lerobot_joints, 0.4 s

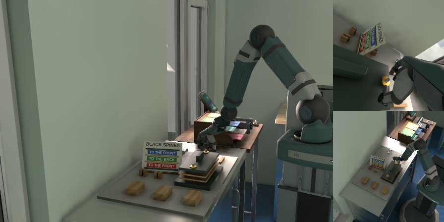R joints 104 34 127 -18 2, -41 -475 103, 2 0 -100, -27 -96 0, 23, tips 17 21 106, 17 73 107, 6 43 73. Torso joints 792. Base. Camera 1397 222 667, -82 -52 -22, -53 85 -2
{"j1.pos": 104.0, "j2.pos": 34.2, "j3.pos": 126.9, "j4.pos": -17.9, "j5.pos": 2.0, "grip.pos": 24, "thumb_x.pos": 16.6, "thumb_y.pos": 20.5, "thumb_z.pos": 106.3, "index_x.pos": 16.5, "index_y.pos": 73.0, "index_z.pos": 107.4, "middle_x.pos": 6.3, "middle_y.pos": 43.5, "middle_z.pos": 73.0, "t1.pos": 791.7, "forward.pos": 0.0, "left.pos": 0.0, "turn_left.pos": 0.0}

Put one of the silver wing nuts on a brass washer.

{"j1.pos": 104.0, "j2.pos": 26.6, "j3.pos": 127.8, "j4.pos": -11.2, "j5.pos": 2.0, "grip.pos": 23, "thumb_x.pos": 16.9, "thumb_y.pos": 20.9, "thumb_z.pos": 106.2, "index_x.pos": 16.0, "index_y.pos": 72.8, "index_z.pos": 107.4, "middle_x.pos": 6.3, "middle_y.pos": 43.8, "middle_z.pos": 74.3, "t1.pos": 791.7, "forward.pos": 0.2, "left.pos": 0.0, "turn_left.pos": 0.0}
